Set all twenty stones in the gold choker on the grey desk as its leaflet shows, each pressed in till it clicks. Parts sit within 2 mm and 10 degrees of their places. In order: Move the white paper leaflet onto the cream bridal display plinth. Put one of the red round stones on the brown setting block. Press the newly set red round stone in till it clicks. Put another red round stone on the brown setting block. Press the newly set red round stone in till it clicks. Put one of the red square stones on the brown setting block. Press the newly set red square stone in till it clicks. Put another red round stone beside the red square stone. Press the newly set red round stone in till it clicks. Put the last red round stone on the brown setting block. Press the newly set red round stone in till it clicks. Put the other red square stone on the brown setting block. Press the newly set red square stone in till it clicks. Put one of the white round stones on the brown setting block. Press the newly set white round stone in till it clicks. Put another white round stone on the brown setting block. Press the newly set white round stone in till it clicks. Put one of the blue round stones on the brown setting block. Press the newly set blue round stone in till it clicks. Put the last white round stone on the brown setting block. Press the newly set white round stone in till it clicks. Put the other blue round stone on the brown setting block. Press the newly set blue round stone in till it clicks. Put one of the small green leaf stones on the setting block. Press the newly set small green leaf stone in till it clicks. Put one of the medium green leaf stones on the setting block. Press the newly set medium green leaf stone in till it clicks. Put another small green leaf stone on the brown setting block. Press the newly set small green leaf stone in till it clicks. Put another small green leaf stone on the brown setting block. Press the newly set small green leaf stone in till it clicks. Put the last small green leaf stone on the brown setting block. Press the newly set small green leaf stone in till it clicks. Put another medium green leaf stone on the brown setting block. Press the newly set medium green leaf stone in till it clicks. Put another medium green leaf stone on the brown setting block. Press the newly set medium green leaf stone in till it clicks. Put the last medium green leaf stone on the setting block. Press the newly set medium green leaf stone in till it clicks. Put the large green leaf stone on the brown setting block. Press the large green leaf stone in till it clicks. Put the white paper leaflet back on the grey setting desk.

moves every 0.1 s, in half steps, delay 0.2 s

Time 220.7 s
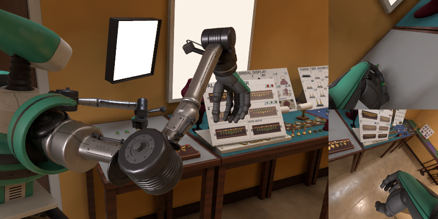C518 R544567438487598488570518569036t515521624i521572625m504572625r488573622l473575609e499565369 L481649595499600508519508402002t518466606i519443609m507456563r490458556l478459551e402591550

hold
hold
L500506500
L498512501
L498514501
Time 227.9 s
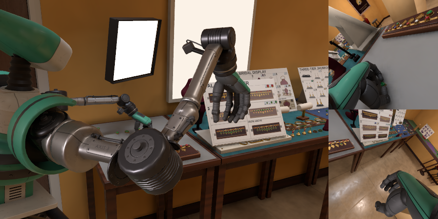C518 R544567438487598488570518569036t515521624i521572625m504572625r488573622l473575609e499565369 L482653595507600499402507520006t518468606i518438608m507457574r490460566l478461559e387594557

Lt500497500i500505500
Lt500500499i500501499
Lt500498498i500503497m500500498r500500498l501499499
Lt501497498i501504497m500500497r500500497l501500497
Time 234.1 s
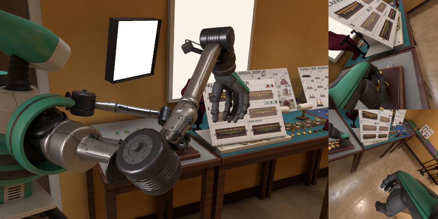C518 R544566437488598488570517569036t515521624i521572625m504572625r488573622l473575609e499565369 L528645545506600507438509422000t517462604i520450604m506456572r490459564l478460558e425587527

L500498503
L500498503r500500499l501500499
Lt501497500
hold
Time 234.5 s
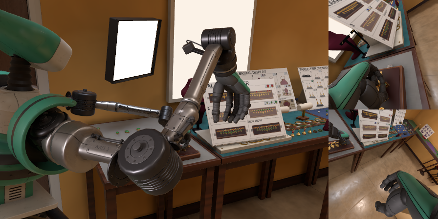C518 R544567438487598488570518569036t515521624i521572625m504572625r488573622l473575609e499565369 L528644545505600506438508422000t517462605i520451606m506457571r490460563l478460557e425586528

hold
L500494500t501502501i500497501r500500501l500500501
L498486501t500508501i498488501m500500502r500500502l500500502
L491482512500498500500t500510500i498483501l500501502
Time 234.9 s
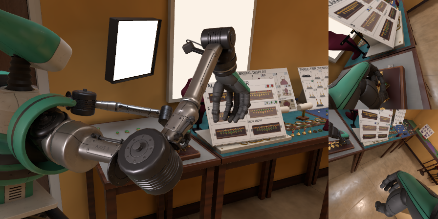C518 R544566438488598488570518569036t515521624i521572625m504572625r488573622l473575609e499565369 L528644546505600507438508422000t517461605i520450606m506457571r490460563l479460556e425586528

L481484528500492500500t500511502i498485501m500500502r500500502l500500502
L463490550500484500500t500508502m500500502r500500502e476490541
L447496572500476500500t500504500l500500501e466490554
L435500589500470500500
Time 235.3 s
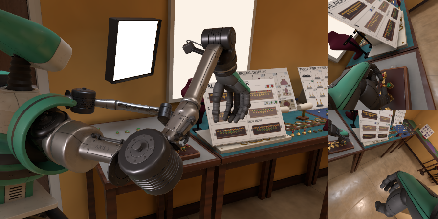C518 R544567438487598488570518569036t515521624i521572625m504572625r488573622l473575609e499565369 L526641548504600507440508421011t517471606i518434608m506457573r490460565l479461559e423585531

L431502597498468501500
L428506599498468501500
L428514599500468500500
L427522598500468500500e461504535
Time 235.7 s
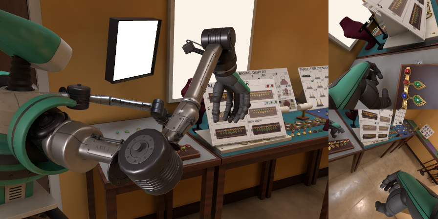C518 R544567438487598488570518569036t515521624i521572625m504572625r488573622l473575609e499565370 L514641565503600507456508410016t517475606i517431608m506457574r490460566l478461560e415584542

L428526599500468500500e465504530
L428522599500468500500e468504525
L428516599501466502500e472506519
L428508599500466500500e475502517
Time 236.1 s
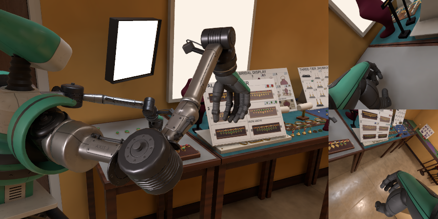C518 R544566438487598488570518569036t515521624i521572625m504572625r488573622l473575609e499565369 L496646587502600508481508402016t517475606i517431608m506457574r490460566l478461560e404586551

L428506597500468500500e481502515
L432504591500470500500e486500511
L440506582501474502500
L457508562501480502500
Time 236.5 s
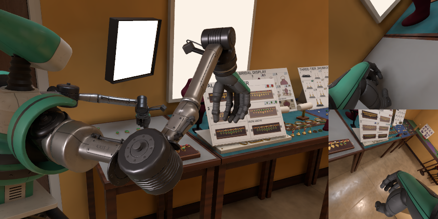C518 R544566438487598488570518569036t515521624i521572625m504572625r488573622l473575609e499565369 L482648605500600508501508400016t517475606i517431608m506457574r490460566l478461560e400586553

L472506539500486500500
L487502515
hold
hold
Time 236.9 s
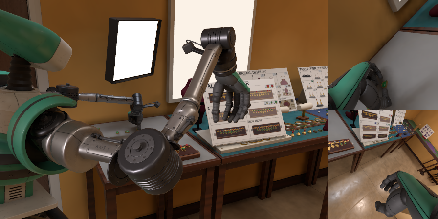C518 R544567438487598488570518569036t515521624i521572625m504572625r488573622l473575609e499565369 L472649619499600507517507402016t517475606i517431608m506457574r490460566l478461560e400587553

L500500500
hold
L500508500
L500514500
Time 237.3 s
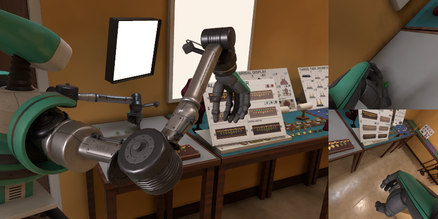C518 R544566438487598488570518569036t515521624i521572625m504572625r488573622l473575609e499565369 L471649619499600507517508402016t517475606i517431608m506457574r490460566l478461560e400587553

L500518500
L500514500
hold
hold
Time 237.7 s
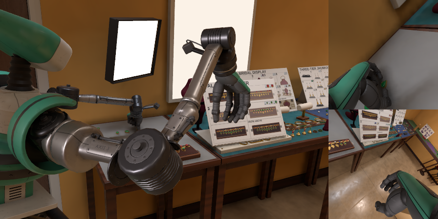C518 R544567438487598488570518569036t515521624i521572625m504572625r488573622l473575609e499565369 L472652619499600507517507402016t517475606i517431608m506457574r490460566l478461560e401588553

hold
Lt500496501i500505500
hold
Lt500496500i500505500
Lt500497500i501505500
Li501505500
